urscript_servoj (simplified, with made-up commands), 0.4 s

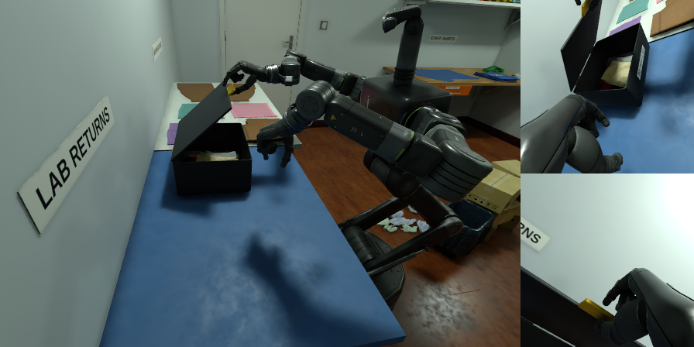R joints 114 33 -92 108 18 -75 87, 644 -80 329, 76 0 -65, 65 0 76, 12, tips 15 28 125, 16 65 125, 6 44 74, -10 40 66, -21 39 60. L joints 108 56 -81 94 104 -70 -11, 542 224 213, 0 0 -100, -64 77 0, 28, tips 15 -17 124, 15 -76 125, 6 -44 74, -10 -40 66, -21 -39 60. Torso joints 193. Base. Camera 713 858 577, -17 -83 -53, -98 17 5
right: servoj([1.9951, 0.5723, -1.6118, 1.8820, 0.3174, -1.3066, 1.5222])
right: rq_move(224)
right: set_thumb([0.015, 0.028, 0.125])
right: set_index([0.016, 0.065, 0.125])
right: set_middle([0.006, 0.044, 0.074])
right: set_ring([-0.010, 0.040, 0.066])
right: set_little([-0.021, 0.039, 0.060])
left: servoj([1.8883, 0.9752, -1.4150, 1.6454, 1.8080, -1.2202, -0.1873])
left: rq_move(179)
left: set_thumb([0.015, -0.017, 0.124])
left: set_index([0.015, -0.076, 0.125])
left: set_middle([0.006, -0.044, 0.074])
left: set_ring([-0.010, -0.040, 0.066])
left: set_little([-0.021, -0.039, 0.060])
set_torso([0.193])
set_base([0.000, 0.000, 0.0000])

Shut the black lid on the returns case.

right: servoj([1.9233, 0.6079, -1.6784, 2.0620, 0.1656, -1.4329, 1.6399])
right: rq_move(226)
right: set_thumb([0.015, 0.028, 0.124])
right: set_middle([0.006, 0.043, 0.074])
right: set_little([-0.021, 0.039, 0.059])
left: set_ring([-0.010, -0.041, 0.066])
left: set_little([-0.021, -0.039, 0.059])
